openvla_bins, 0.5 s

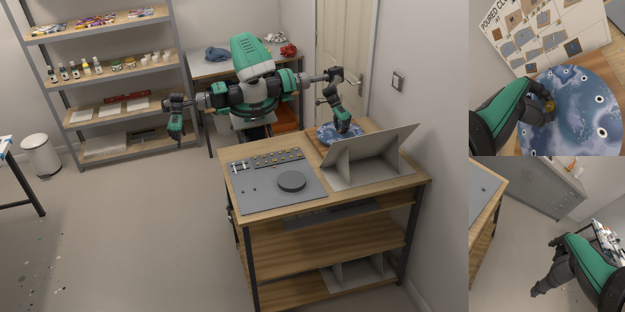R -278 -83 1985, 12 80 59, -14 60 -79, 70, tips 15 -12 123, 16 102 125, 6 44 74, -10 40 66, -22 39 60. L 576 -139 2056, 12 80 59, -52 -45 72, 21, tips 15 -27 125, 24 -63 126, 7 -63 126, -10 -40 66, -21 -39 60. Base. Camera 1246, -12 -80 -59

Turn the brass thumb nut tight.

128 128 128 128 128 128 185 128 128 128 128 128 128 128 128 128 128 128 128 128 128 128 128 128 128 131 149 144 9 130 111 120 127 135 125 127 134 124 128 128 124 129 128 125 128 128 128
